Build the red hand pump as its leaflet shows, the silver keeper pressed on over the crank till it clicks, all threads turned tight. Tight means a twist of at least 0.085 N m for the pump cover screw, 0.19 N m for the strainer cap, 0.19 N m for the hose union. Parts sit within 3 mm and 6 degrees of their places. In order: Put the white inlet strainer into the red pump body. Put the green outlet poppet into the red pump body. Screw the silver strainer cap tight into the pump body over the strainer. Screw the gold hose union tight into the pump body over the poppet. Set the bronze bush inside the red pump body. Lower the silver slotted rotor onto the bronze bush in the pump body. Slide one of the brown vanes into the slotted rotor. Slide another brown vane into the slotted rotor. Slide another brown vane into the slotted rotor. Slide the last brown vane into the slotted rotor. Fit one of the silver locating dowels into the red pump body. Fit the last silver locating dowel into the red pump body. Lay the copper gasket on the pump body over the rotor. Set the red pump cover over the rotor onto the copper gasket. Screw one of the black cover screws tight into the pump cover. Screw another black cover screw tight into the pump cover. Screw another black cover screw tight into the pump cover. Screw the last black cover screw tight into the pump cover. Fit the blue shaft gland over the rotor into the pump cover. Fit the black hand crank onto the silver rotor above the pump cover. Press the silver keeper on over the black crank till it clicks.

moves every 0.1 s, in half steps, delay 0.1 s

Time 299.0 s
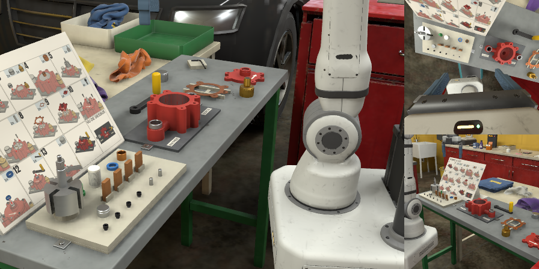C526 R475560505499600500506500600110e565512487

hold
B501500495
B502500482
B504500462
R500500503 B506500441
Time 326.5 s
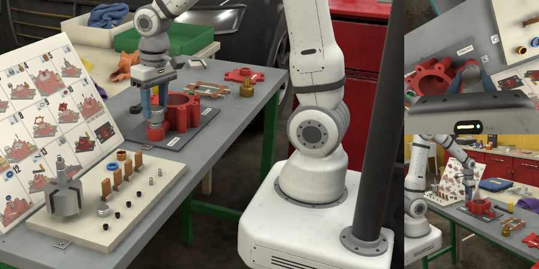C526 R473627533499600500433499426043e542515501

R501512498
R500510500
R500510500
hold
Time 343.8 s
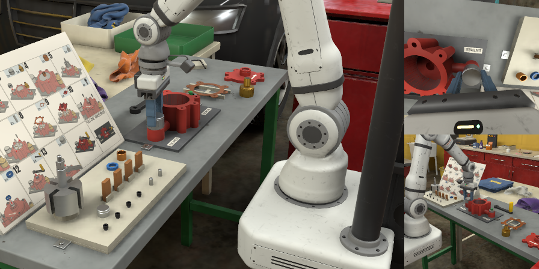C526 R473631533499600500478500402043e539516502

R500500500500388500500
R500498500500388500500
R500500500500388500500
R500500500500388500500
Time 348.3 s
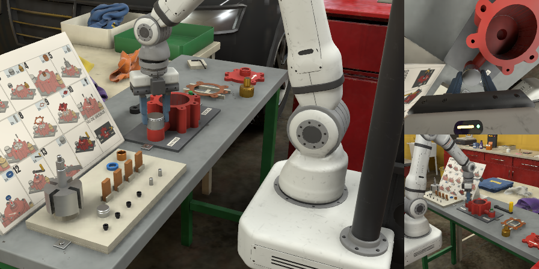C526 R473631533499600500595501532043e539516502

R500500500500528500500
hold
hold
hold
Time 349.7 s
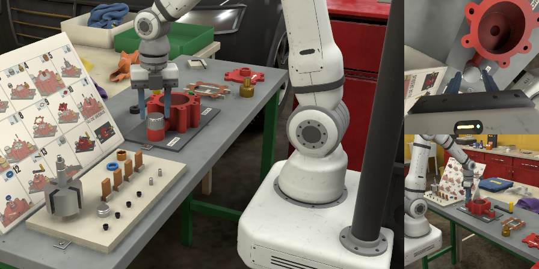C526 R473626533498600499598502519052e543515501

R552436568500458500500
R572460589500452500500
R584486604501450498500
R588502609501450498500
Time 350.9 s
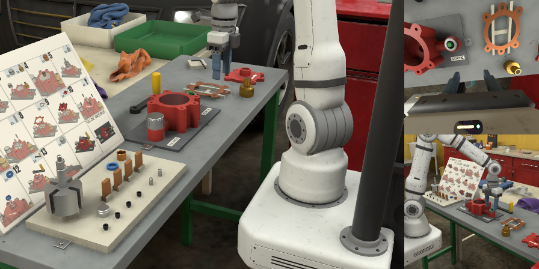C526 R517620588498600498541502591056e552516516

R577528595501454498500
R567524582501462498500
R551520562503472499500
R536516544503482499500
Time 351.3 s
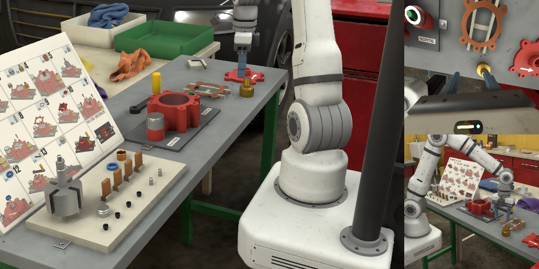C526 R533625607499600498511502599056e554521531

R518510523
R506504509501498498500
hold
hold
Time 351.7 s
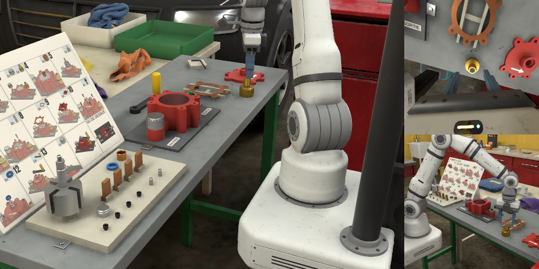C526 R538627613499600499503501600056e555523535

hold
R496518502
R493536503502500501500
R493554503
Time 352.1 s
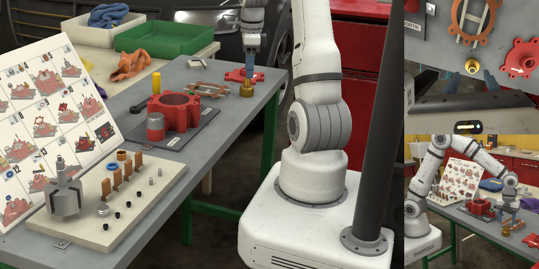C526 R537628613500600499503501600056e554523536

R497556501
R500550500
R501538498
R501522498
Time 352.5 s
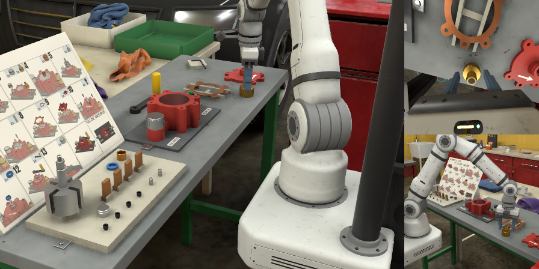C526 R537639614499600500503500600056e553526541

hold
hold
hold
R500498500500500500460
R500498500500500500460
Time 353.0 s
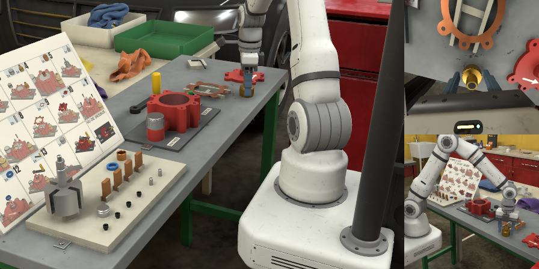C526 R537641614499600500503500600056e553527542

R500500500500500500460
R500500500500500500460
R500500500500500500460
R500500500500500500490
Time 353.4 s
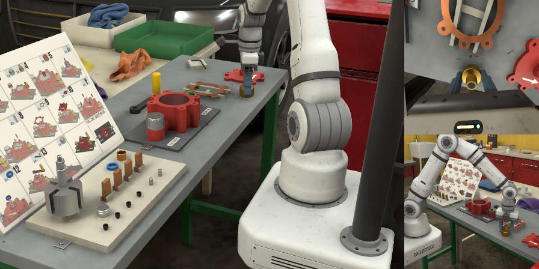C526 R537641614499600500503500600044e553527542

R500500500500500500490
R500500500500500500490
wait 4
R498478499503490499500
R497456498503476499500
R486440489502456501500
R472440480500440500500
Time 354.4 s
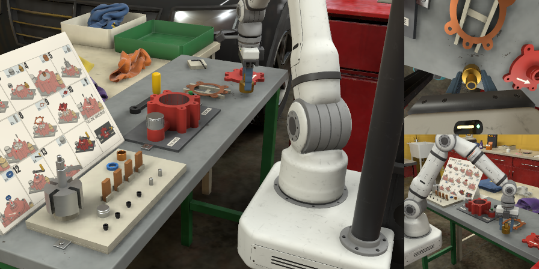C526 R536636613500600501492499600044e553525539

R456450468500430500500
R445462459500426500500
R441474454500428500500
R439478455500428500500
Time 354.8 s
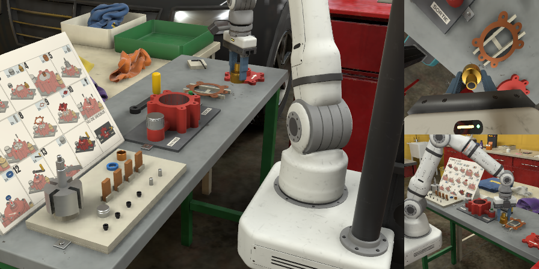C526 R527627607499600501446499584044e552521531

R440482453500428500500
R439484455499428502500
R440486453499428502500
R438488452500428500500
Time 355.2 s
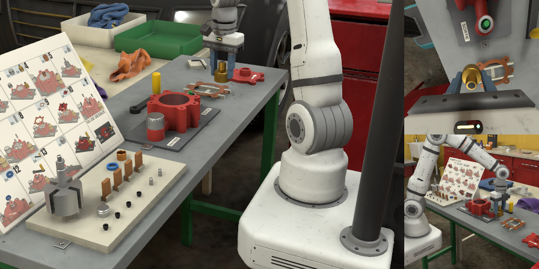C526 R515623597499600501412499547044e549519524

R438490452500428500500
R437490454500428500500
R439494455499430502500
R441498454500432500500
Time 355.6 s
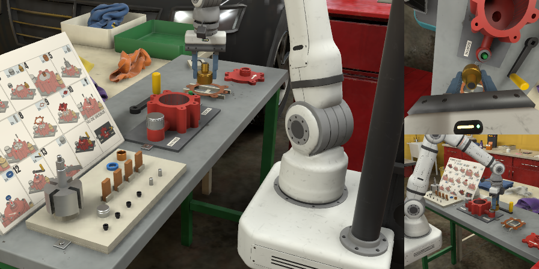C526 R502622588499600501400499498044e546518520

R456510465500448500500
R472518478500466500500
R487516490497484501500
hold
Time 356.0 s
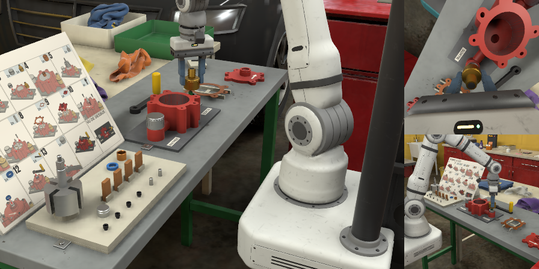C526 R494624581499600501406499466044e543518518

hold
R502498501502500501500
hold
hold
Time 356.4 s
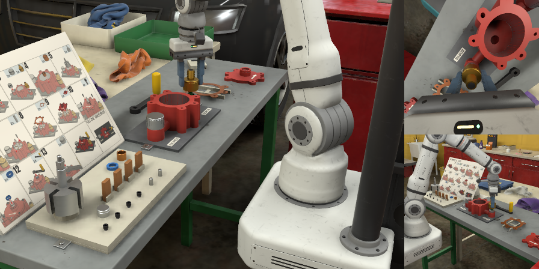C526 R494624581499600501406499465044e543518518

hold
R500502500
R500506500
R500510500
R500510500
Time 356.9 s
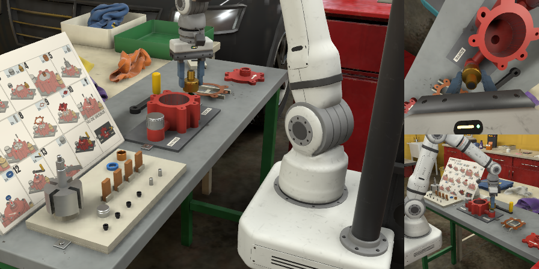C526 R494625581498600501406499465044e543518518

R500510500
R500512500
R500512500
R500512500
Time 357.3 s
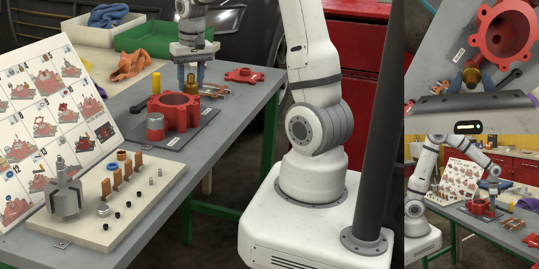C526 R494628581499600501406499465044e542519519

R501510498
R501510498
hold
hold
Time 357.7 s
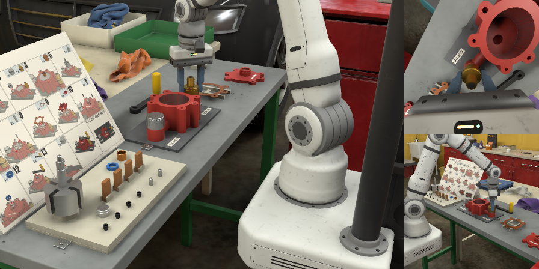C526 R494630581499600501406499465044e541519520

R500502500500546500500
R500502500500592500500
R500502500499616502500
R500502500499618502500
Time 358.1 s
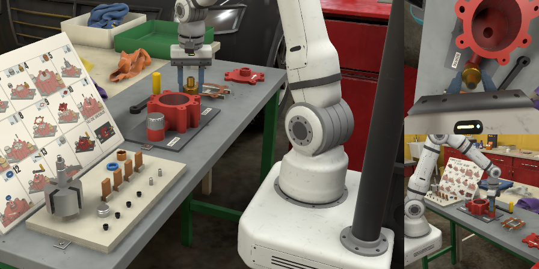C526 R494630581499600501400499503044e541519520

R500502500499620502500
R500502500499620502500
R500502500499620502500
R500502500499620502500
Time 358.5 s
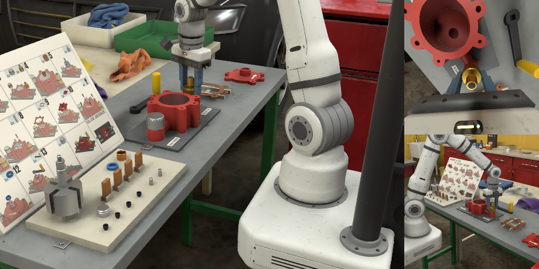C526 R494630581499600501434499575044e541520520

R500502500499620502500
R500502500500620500500
R500502500500620500500
R500502500500620500500
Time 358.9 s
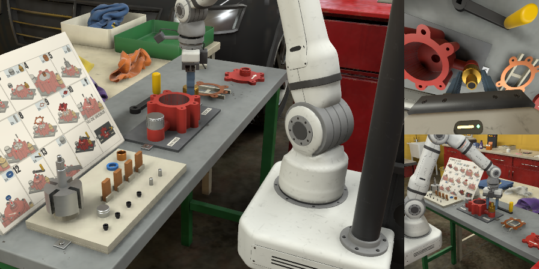C526 R494630581499600501511499599044e541520520

R500502500499620502500
R500502500499620502500
R500502500499620502500
R500502500499620502500
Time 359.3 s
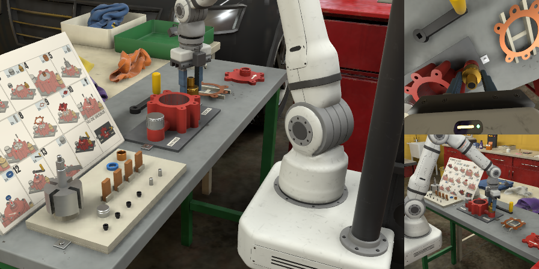C526 R494630581499600501581500559044e541520520

R500502500499620502500
R500502500499620502500
R500502500499620502500
R500502500499620502500
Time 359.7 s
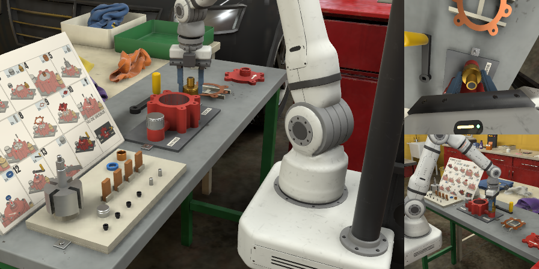C526 R494630581500600501598500481044e541520521

R500502500499620502500
R500502500499620502500
R500502500499620502500
R500502500500620500500
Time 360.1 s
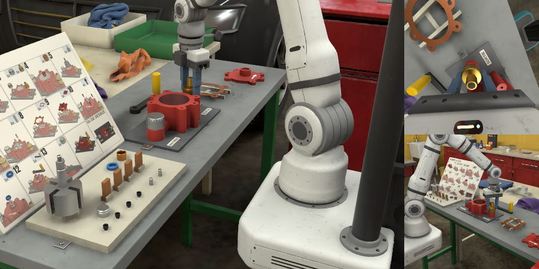C526 R494630581499600500552500415044e541520521

R500502500500618500500
R500502500500618500500
R500502500500618500500
R500502500500612500500
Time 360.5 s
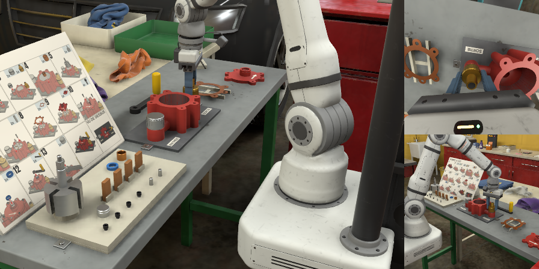C526 R494630581499600500473500404044e541520521

R500502500500574500500
hold
hold
R500502500500500500500
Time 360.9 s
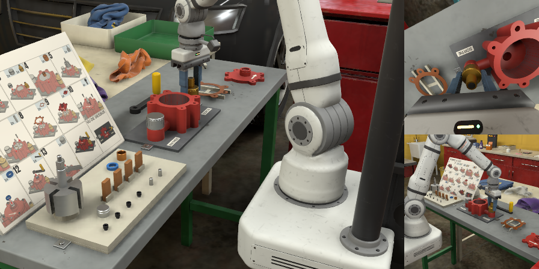C526 R494630581499600500435500424044e541520521

hold
hold
R500498500
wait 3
R500500500500452500510
R500502500500406500507
R500502500500382500500
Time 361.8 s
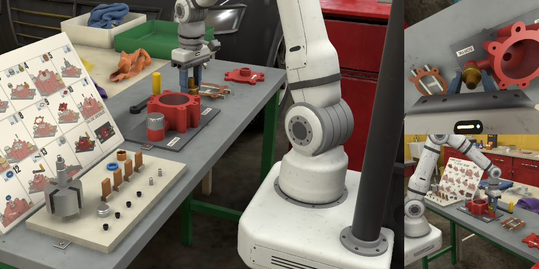C526 R494630581499600500443500418044e541520521

R500502500500380500500
R500500500500380500500
R500500500500380500500
R500500500500380500500
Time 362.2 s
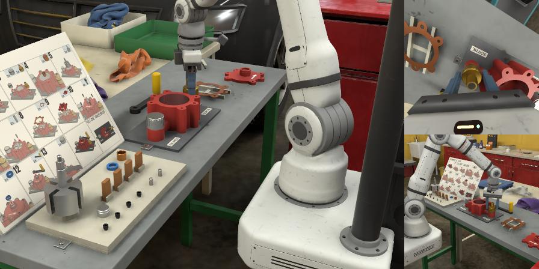C526 R494630581499600500522500402051e541520521

R500500500500380500500
R501500498500380500500
R501500498500380500500
R500500500500380500500
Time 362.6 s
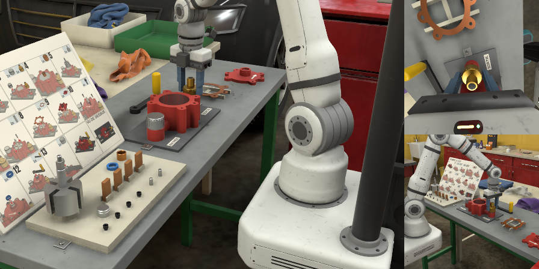C526 R494630581499600500587501451051e541520521

R500498500500380500500
R500498500500380500500
R500500500500380500500
R500500500500380500500
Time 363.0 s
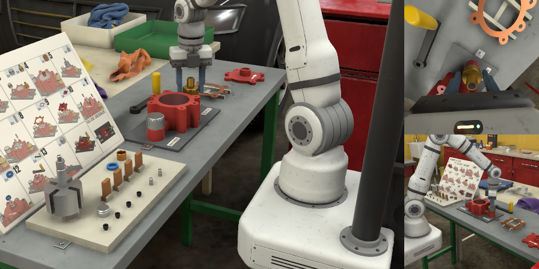C526 R494630581499600500595501532051e541520521

R500500500500380500500
R500498500500380500500
R502500501502380501500
R502500501502380501500
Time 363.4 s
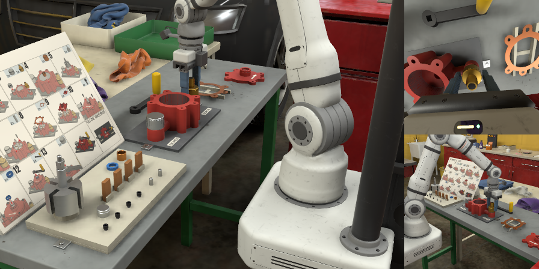C526 R494630581499600500540500592051e541520521

R500500500500380500500
R500498500501380498500
R500500500500380500500
R500500500500380500500
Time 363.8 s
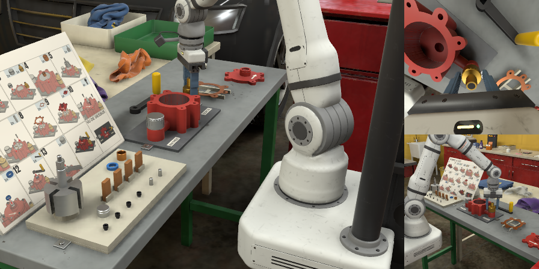C526 R494630581499600501459499591051e541520521

R500500500500380500500
R500500500502380501500
R500500500502380501500
R500498500500380500500
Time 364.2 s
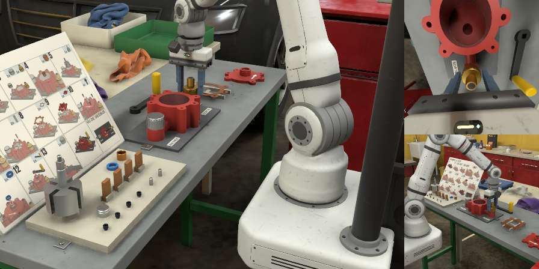C526 R494630581499600500405499530051e541520521

R500498500500386500500
R500500500500426500500
R500500500500470500500
R500500500
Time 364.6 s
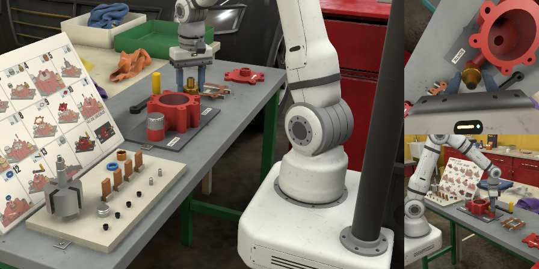C526 R494630581499600500409499459051e541520521

hold
hold
hold
R500500500500500500460
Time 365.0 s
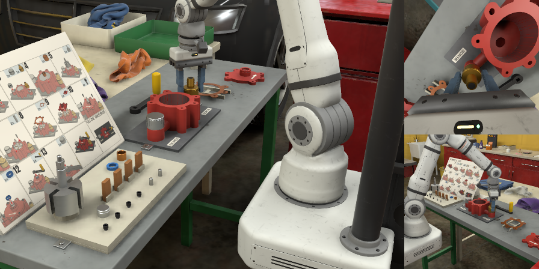C526 R494630581499600500410499457051e541520521

R500500500500508500460
R500500500500548500460
R500500500500590500460
R500500500500614500490
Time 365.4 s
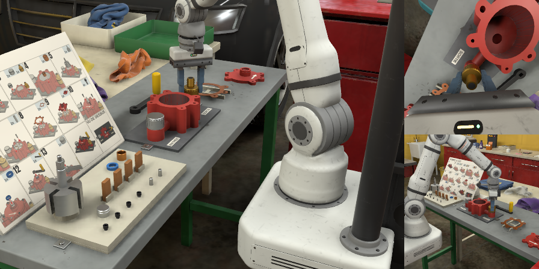C526 R494630581499600500403499477043e541520521

R500500500500618500490
R500500500500620500490
R500500500500620500500
R500500500500620500500
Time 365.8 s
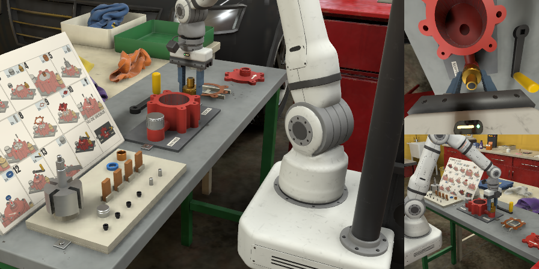C526 R494630581499600501417499556043e541520521

R500500500500620500500
R500500500500620500500
R500500500500620500500
R500500500499620502500
